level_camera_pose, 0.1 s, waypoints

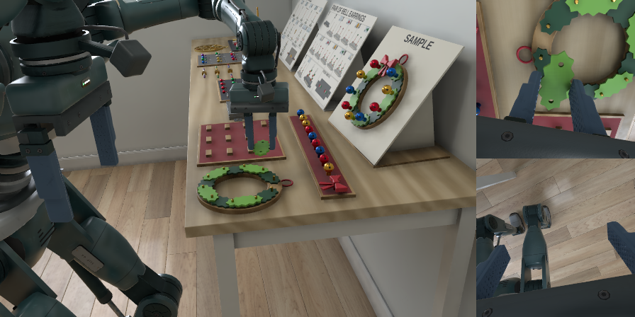R -178 208 404, 0 100 0, -11 0 -99, 110. L 25 350 794, 0 100 1, -99 -1 13, 33. Base. Camera 1253, -3 43 90, 100 7 0
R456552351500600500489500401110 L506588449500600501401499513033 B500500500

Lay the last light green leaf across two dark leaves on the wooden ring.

R455552351500600500489500401110 L508590443500600500401500515025 B499500500
